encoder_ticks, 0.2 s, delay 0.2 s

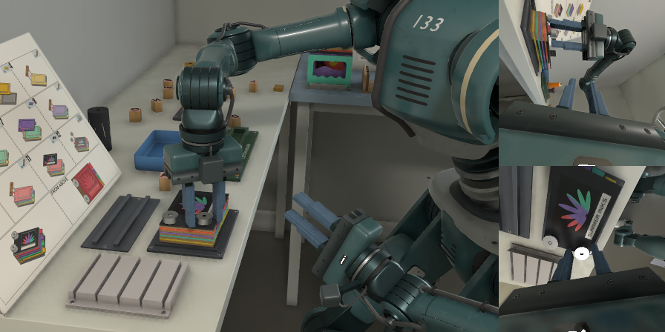R joints 78 10 -84 89 -102 94 154, 434 24 62, 0 0 -100, -97 -24 0, 34. L joints 16 60 -82 124 56 49 52, 295 74 91, 59 -73 34, -30 19 93, 24. Torso joints 342. Base. Camera 499 829 517, -15 -90 -42, -99 16 2
2932,2163,1096,3063,885,3119,3800,34,2228,2729,1110,3461,2685,2603,2643,24,342,0,0,2048

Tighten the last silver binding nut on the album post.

2957,2166,1066,3063,908,3093,3257,34,2228,2729,1110,3461,2685,2603,2643,24,342,0,0,2048
